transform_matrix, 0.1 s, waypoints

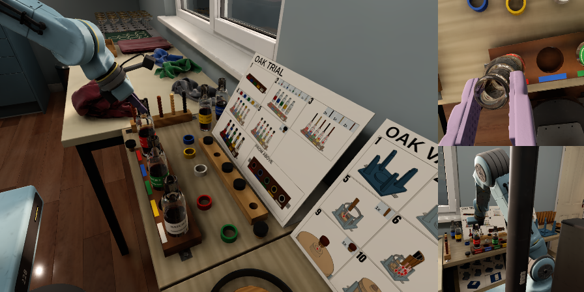R 507 140 183, 50 0 -86, 2 -100 1, 25. Base. Camera 460 -444 477, 33 73 -60, 91 -41 1
matrix: 0.864 0.018 0.503 0.507 0.019 -1.000 0.004 0.140 0.503 0.006 -0.864 0.183; gripper: 0.025
base: 0.000 0.000 0.000

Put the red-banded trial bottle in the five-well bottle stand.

matrix: 0.864 0.019 0.504 0.507 0.019 -1.000 0.004 0.140 0.504 0.006 -0.864 0.163; gripper: 0.000
